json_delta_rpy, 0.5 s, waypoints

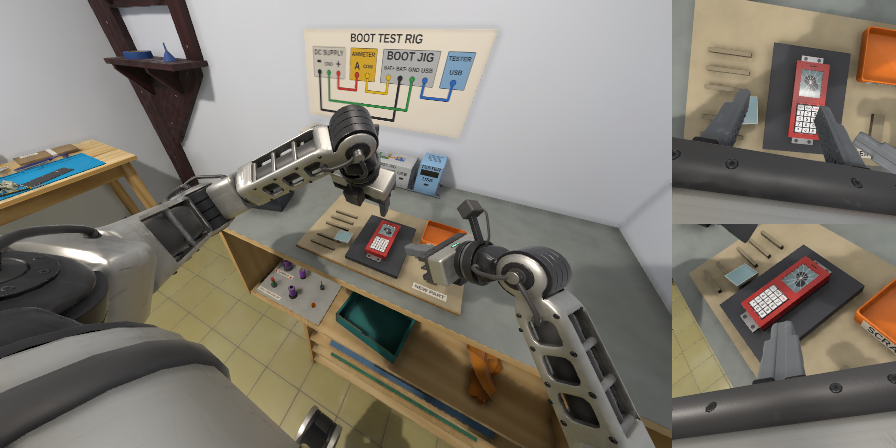R 471 73 78, 37 73 -57, 89 -45 0, 0. L 496 194 136, 47 2 -88, -3 -100 -4, 67. Base. Camera 112 44 436, 64 39 -66, 52 -85 0

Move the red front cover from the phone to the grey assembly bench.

{"right": {"position": {"x": 2.8, "y": 2.8, "z": -3.8}, "rotation": {"roll": 0.1, "pitch": 0.0, "yaw": 0.0}}, "left": {"position": {"x": 18.9, "y": -46.7, "z": -57.2}, "rotation": {"roll": -1.6, "pitch": 8.7, "yaw": 5.3}}, "base": {"forward": -0.1, "left": 0.0, "turn_left": 0.0}}
